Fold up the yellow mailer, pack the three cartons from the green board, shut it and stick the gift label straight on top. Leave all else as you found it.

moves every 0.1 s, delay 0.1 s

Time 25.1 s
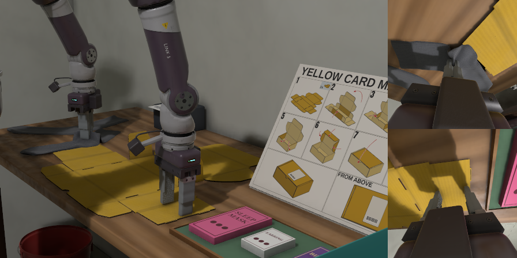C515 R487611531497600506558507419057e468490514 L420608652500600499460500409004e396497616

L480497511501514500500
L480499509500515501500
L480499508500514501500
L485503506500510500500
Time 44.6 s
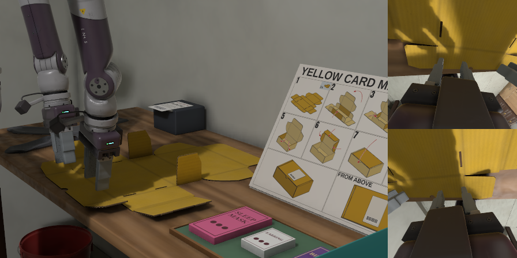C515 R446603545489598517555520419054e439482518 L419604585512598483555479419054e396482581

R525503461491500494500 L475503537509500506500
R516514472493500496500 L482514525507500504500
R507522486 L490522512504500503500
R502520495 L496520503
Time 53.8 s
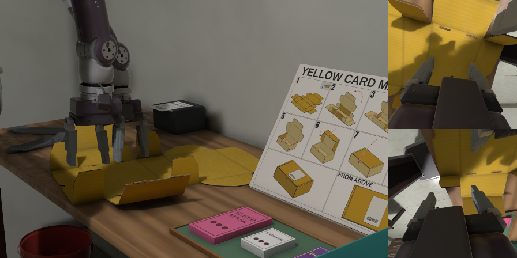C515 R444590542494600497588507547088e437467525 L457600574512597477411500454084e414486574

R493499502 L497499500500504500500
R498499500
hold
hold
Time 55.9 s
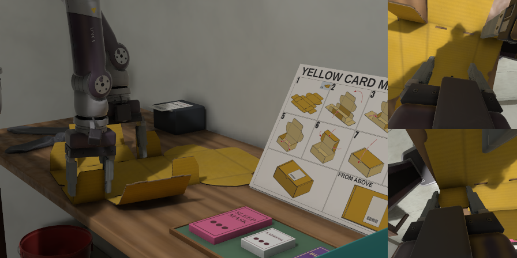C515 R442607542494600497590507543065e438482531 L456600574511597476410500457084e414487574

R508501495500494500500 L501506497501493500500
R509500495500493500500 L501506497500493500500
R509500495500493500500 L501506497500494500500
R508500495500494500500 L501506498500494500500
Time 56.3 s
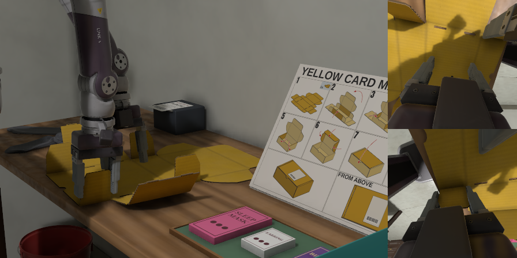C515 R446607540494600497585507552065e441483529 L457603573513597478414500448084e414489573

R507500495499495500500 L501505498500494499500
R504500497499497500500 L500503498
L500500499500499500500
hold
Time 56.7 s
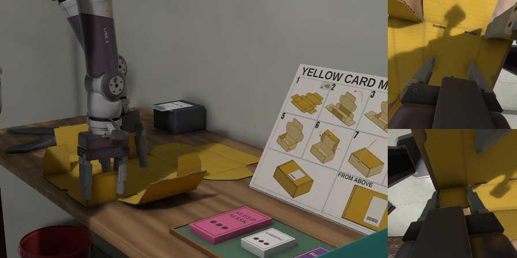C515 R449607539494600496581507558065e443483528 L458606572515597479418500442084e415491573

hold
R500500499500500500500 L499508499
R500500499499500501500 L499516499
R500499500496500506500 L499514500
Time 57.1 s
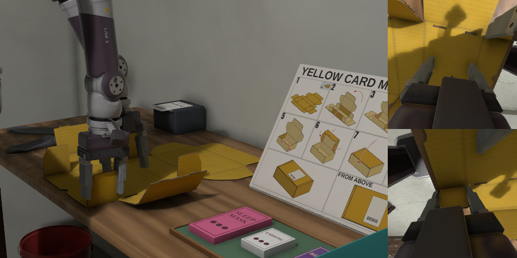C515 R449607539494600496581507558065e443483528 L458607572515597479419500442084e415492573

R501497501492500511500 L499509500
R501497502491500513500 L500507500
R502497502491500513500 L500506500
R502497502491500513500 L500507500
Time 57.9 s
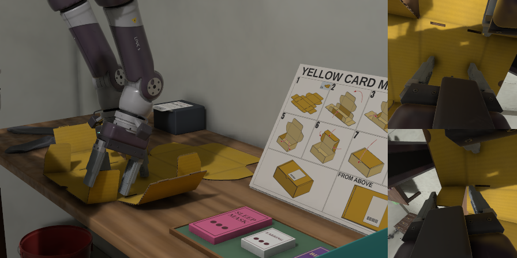C515 R451605540465590475573543552077e452492531 L458612572514597479419500442084e416496573

R502498502501500499500
R507493506503500496500
R513487510505500492500
R516484512508500488500
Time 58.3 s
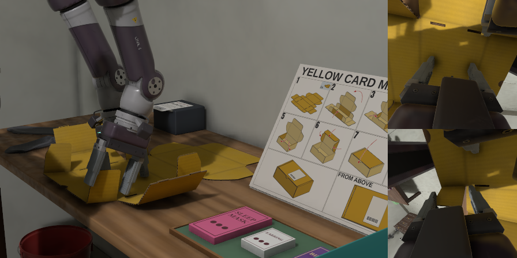C515 R452604540467591476574541553078e451490530 L458612572515597479419500442084e416496573

R516485513510500486500
R517486513511500485500
R519487514511500484500
R521490516510500486500
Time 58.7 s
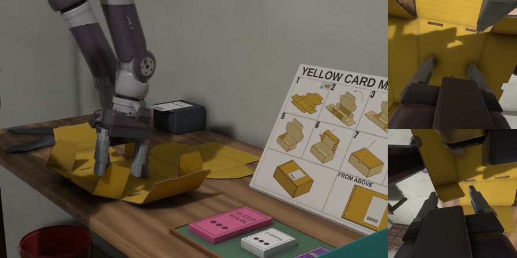C515 R457597545484598489580519557078e448480527 L458612573515597479419500442084e416497573

R522494517508500489500
R522499517
R521505516502500497500
R517509512
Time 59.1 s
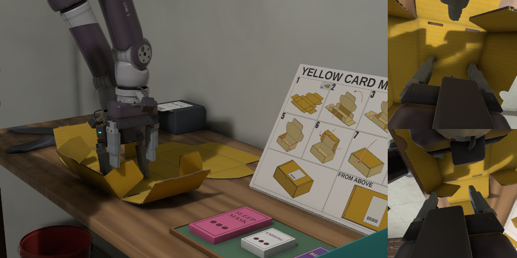C515 R465593551498600499581502558077e447476526 L458612573515597479419500442084e416497573

R510510507
R504509503
R501508500
hold
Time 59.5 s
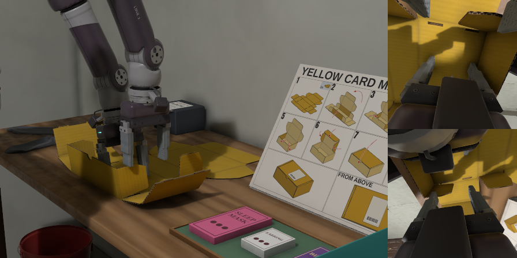C515 R471595555499600499581502558077e449479527 L458612573515597479419500442084e416496573

hold
R500490499
R504476502501500498504
R517477512
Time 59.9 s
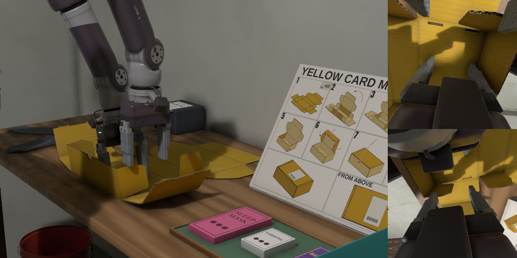C515 R471593555499600499581502558077e448478527 L458612573515597479419500442084e416496573

R526488519502499498504
R533498524502498498500
R536502526502498497504
R536503526502499497500
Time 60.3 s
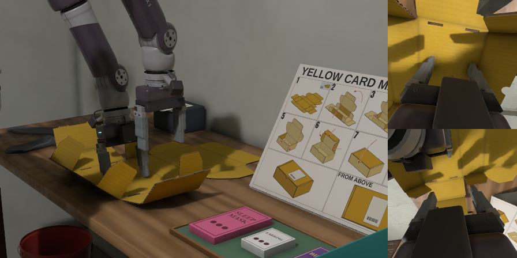C515 R481587563502600502580498560084e451478527 L458612573515597479419500442084e416496573

R533504524502499497500
R521517515
R507531505
R501538500
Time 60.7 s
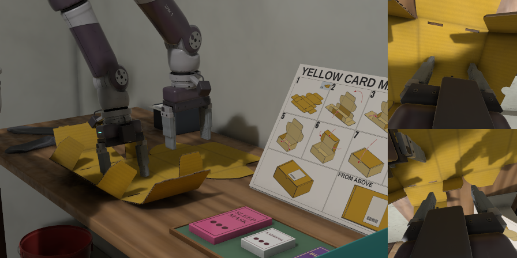C515 R494591572504600503579495561088e456490531 L458612573515597479419500442084e416496573

R499537499501500499500
R499528499
R499516499
R499507500
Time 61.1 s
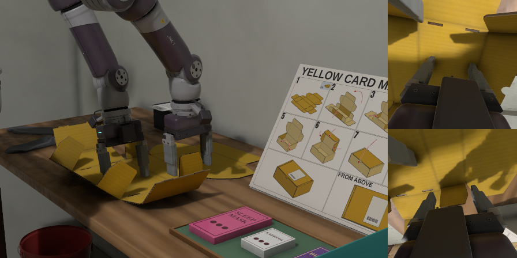C515 R495605573505600504579494561088e457503532 L458612573515597479419500442084e416496573

R500502500
hold
R500500499500500500473
hold
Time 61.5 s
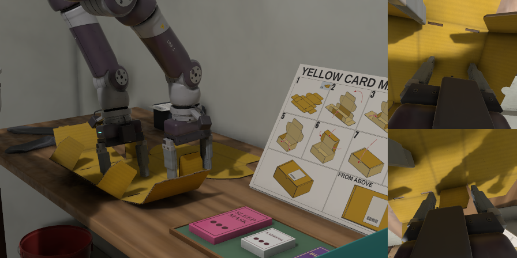C515 R494607573505600504579493561088e457504532 L458612573515597479419500442084e416496573

hold
R498500499
R498500499501500499500
R498499499504500494494
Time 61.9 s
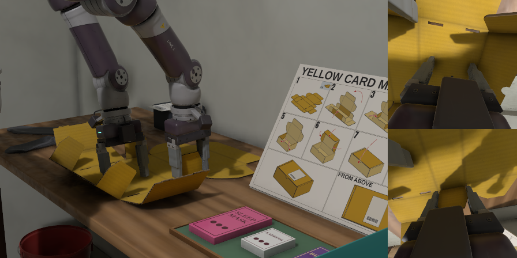C515 R495607573506600504579493561065e457504532 L458612573515597479419500442084e416496573

R497497498507500490500
R497497497509500488500
R498496497509500488500
R497496498509499488500
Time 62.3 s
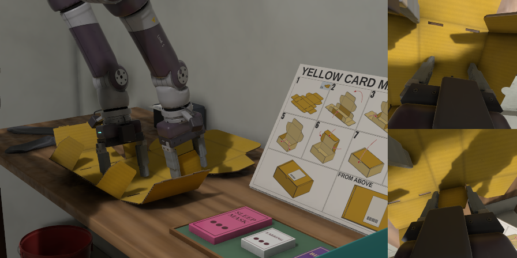C515 R494606572520597514577476559065e454497531 L458612573515597479419500442084e416497573

R496496498509499489512
R496497499506499493500
hold
R498500499
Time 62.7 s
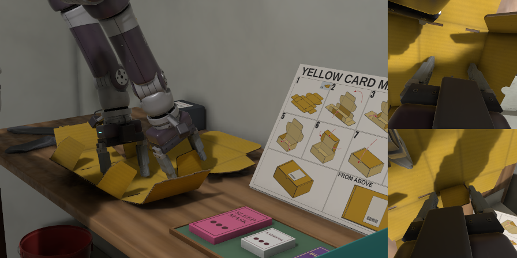C515 R493604572534590526572457554078e446498524 L458612573515597479419500442084e416496573

R497499498
R493495494497499503500
R488490491495500506500
R486488489492500510500
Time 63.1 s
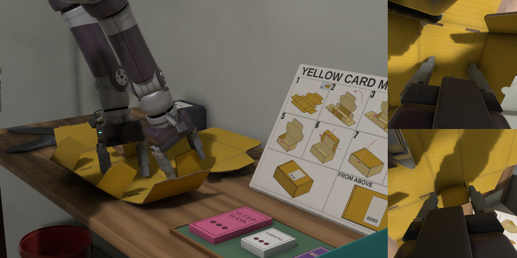C515 R492603571533591525572458556078e446496524 L458612573515597479419500442084e416496573

R486489489490500512500
R485490488490500513500
R482491487490500514490
R480492487490500515500
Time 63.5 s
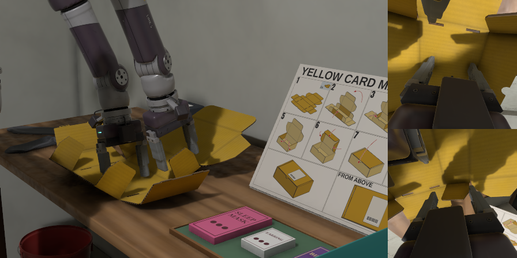C515 R487597567519597514577476559078e452484530 L458612573515597479419500442084e416496573

R479495486490500515479
R480500486492500511500
R481507485495500506495
R485509489
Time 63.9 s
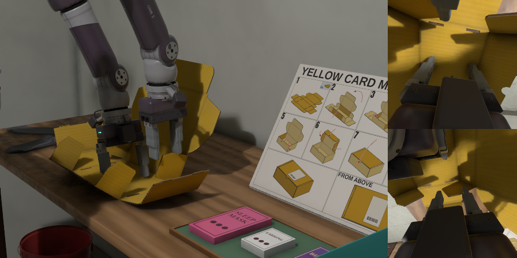C515 R480593563503600502579496561049e452481530 L458612573515597479419500442084e416496573

R490509493
R495508496
hold
hold
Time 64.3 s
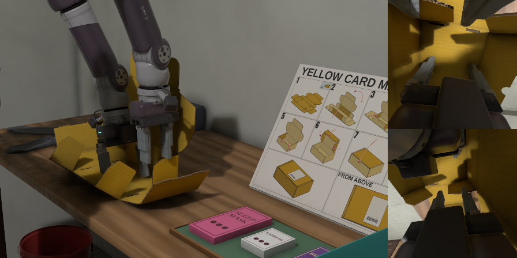C515 R476595559502600501580498561044e451480530 L458612573515597479419500442084e416497573

hold
R500505501 L499495500500498500500
L499482503500497500500
R500505501 L496466507500498499500
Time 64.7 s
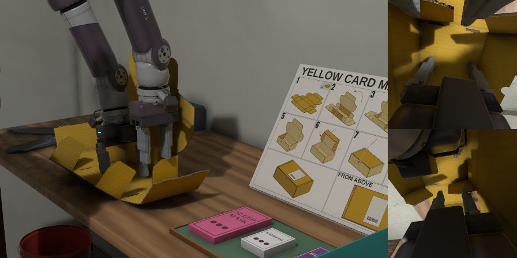C515 R476595559501600501580499561044e451480530 L457611573514597479419499441084e416496573

L487459508
L482460509501500501500
L478464511502500502497
R499506500 L472473514504500503500
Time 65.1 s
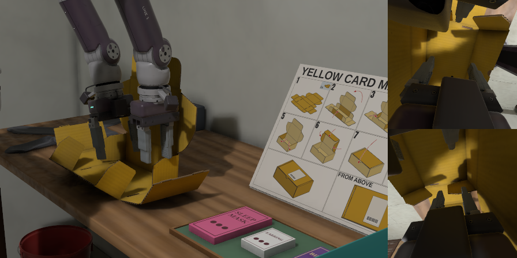C515 R476595560501600500580499560044e451480530 L453595576516597480420501439084e410481574

L465482517506500505500
L460491520507500507500
L456496522509500508495
L454498522510500508500
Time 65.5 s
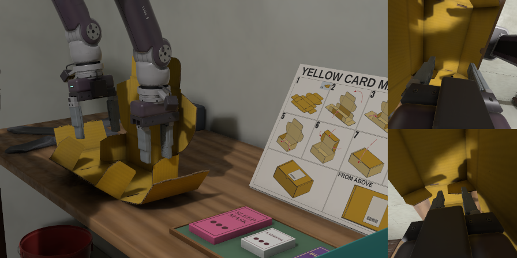C515 R476595560501600500580499560044e451480530 L439587583510599488421501439081e402470576

L458499520509500508500
L473507512506500506500
L491516504
L499520501
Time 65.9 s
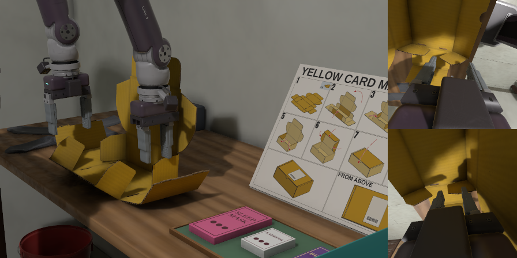C515 R476595560502600500580499560044e451480530 L422588591501600499421500439076e399466578

L501519501
L507511505
L513502509
L516498511
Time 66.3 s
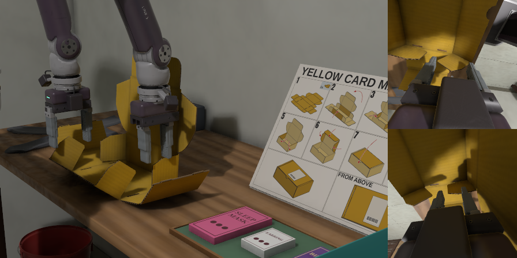C515 R476595560501600500580499560044e451480530 L423595592500600500421500439076e403472580

L517498512
L518501512
L518503512
L518506512
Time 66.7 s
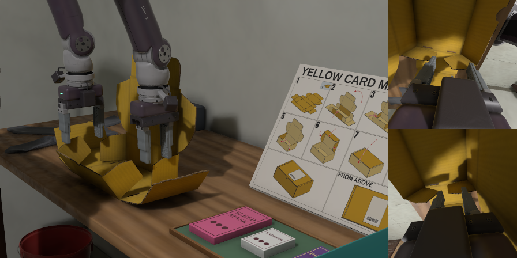C515 R476595560502600501580498560044e451480530 L430594597499600499421499439077e405474582

L516508511
L512509508
L507509504
hold
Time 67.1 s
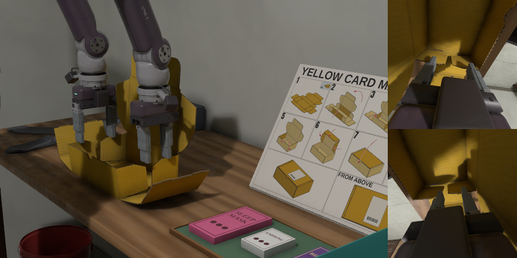C515 R476595560501600501580498560044e451480530 L436595601498600499421498439075e407478584

R499506500499500502500 L504508502
hold
hold
L504508502500501499493
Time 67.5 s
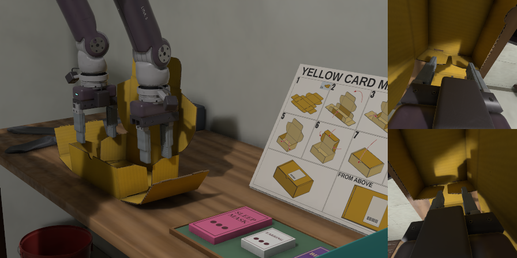C515 R476595560502600501580498560045e452480531 L436595601499600500421499439075e407478584

hold
hold
R500503499
R501487498500502501500
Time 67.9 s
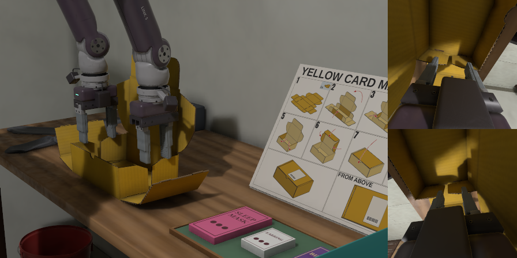C515 R476595560501600501580498560044e452480530 L437595602500600501420500440067e408478584

R502471496500507501488
R504470492502517500500 L500507499499500500500
R505481485504528499486
R506488480505534498500
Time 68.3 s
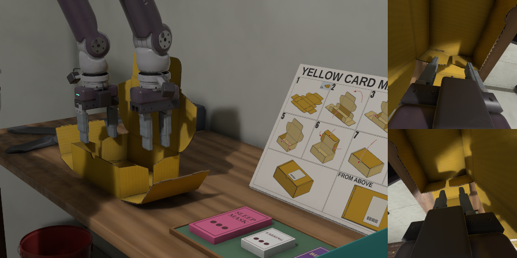C515 R476586557501600502587498550033e451472527 L437595602500600501420501440067e408478584

R507490479505536498489
R507490479505537499500
R507490478505537499490
R507490478505536498500
